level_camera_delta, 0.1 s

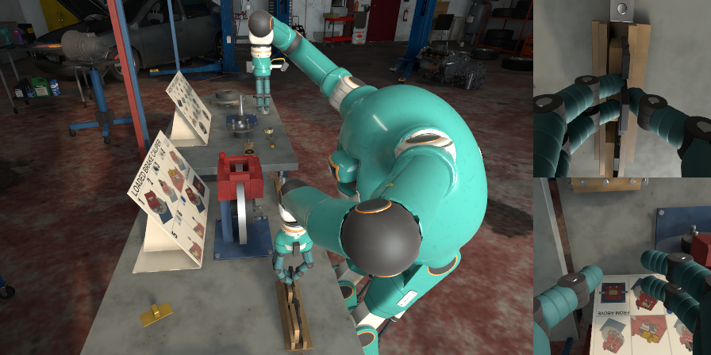R -17 312 1029, 0 100 0, 11 0 -99, 30, tips 0 -24 146, 12 22 146, -12 22 146. L 57 611 585, -1 100 0, 99 1 11, 0, tips 0 9 145, 12 -7 146, -12 -7 146. Base. Camera 686, 0 49 87, 100 1 0

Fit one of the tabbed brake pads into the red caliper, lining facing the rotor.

R500500500500500500501t500500500i500500500m500500500 L501473500500500500500t500478487i500519491m500519491 B500500500
